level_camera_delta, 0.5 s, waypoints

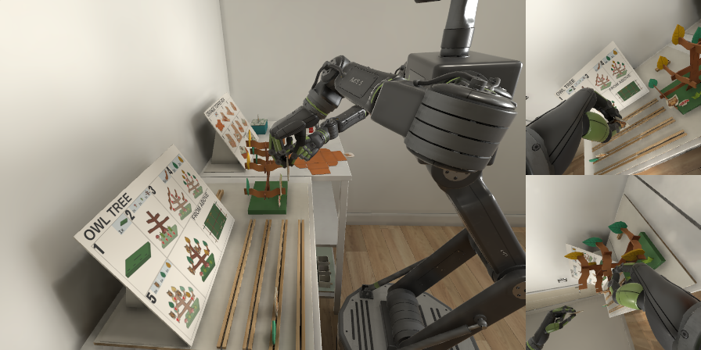R 101 380 956, -22 -27 -94, -80 60 2, 0, tips 33 78 95, 29 110 122, 5 40 64, -10 37 59, -22 37 55. L 38 289 653, -5 100 1, 99 5 -11, 0, tips 15 -39 124, 24 -52 125, 6 -52 125, -10 -43 55, -22 -42 51. Base. Camera 554, -3 44 90, 100 7 0

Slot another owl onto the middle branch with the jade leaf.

R500500501t500501499i500499500m500500500r500500500l500500500 L499467686501498500500t501487495i498506497m499505497r500501500l500500500 B500500500
